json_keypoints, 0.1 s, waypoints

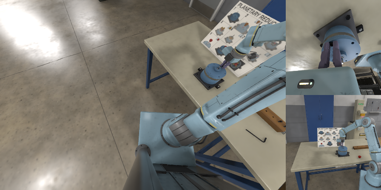R 461 -304 961, 0 0 -100, -97 -23 0, 9. Camera 1 188 1429, 43 3 -90, 6 -100 0
{"arm": {"points": [461.2, -304.4, 1081.2, 475.3, -301.2, 961.2, 447.4, -307.8, 961.2]}}

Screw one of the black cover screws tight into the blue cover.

{"arm": {"points": [463.4, -302.7, 1081.2, 473.1, -305.2, 961.2, 453.7, -300.1, 961.2]}}
